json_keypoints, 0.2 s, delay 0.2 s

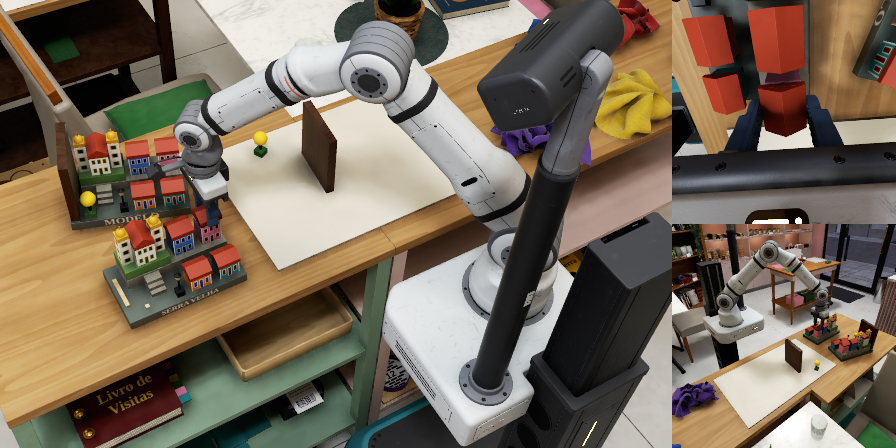R 481 399 120, 0 0 -100, 100 1 0, 42. Base. Camera -591 812 1437, 54 -36 -76, -50 -86 5
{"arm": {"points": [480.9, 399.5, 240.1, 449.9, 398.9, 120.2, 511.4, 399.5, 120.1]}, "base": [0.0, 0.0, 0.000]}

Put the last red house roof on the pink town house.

{"arm": {"points": [480.2, 399.5, 229.4, 454.2, 399.1, 109.4, 506.0, 399.6, 109.4]}}
